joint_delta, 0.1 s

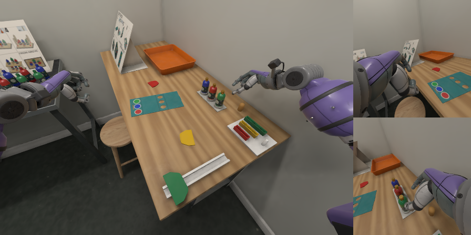R joints 49 59 -10 96 65 -51 51, 596 -359 925, 31 59 -75, 88 -47 0, 30, tips 15 16 124, 15 77 125, 6 44 74, -10 40 66. L joints 62 53 -26 107 50 -43 41, 622 215 972, 39 -46 -80, -91 -5 -42, 15, tips 17 -26 106, 17 -68 108, 6 -44 75, -10 -41 66. Torso joints 389. Base. Head -11 48. Camera 177 -16 1266, 65 -13 -74, -20 -98 0

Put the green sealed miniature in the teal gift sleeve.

R503494495499492501503499t500501500i500499500m500500500r500500500 L500500500500499499501501t500500500i500501500m500500499r500500500 B500500500
